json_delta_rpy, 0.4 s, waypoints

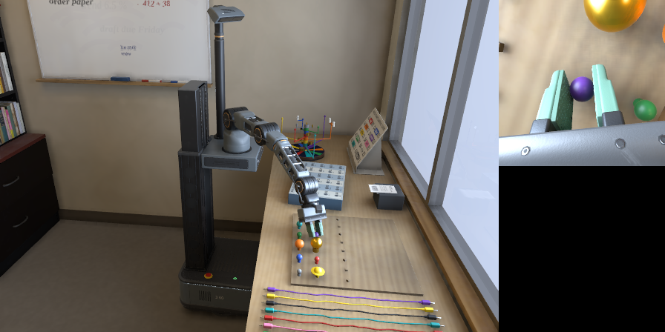R 481 -597 37, 26 -45 -85, -87 -50 1, 23. Base. Camera 423 -1931 896, -14 90 -40, 99 15 1

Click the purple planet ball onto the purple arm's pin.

{"arm": {"position": {"x": 0.0, "y": -0.1, "z": 5.8}, "rotation": {"roll": 0.3, "pitch": 0.1, "yaw": 0.7}, "grip": 0.00}}
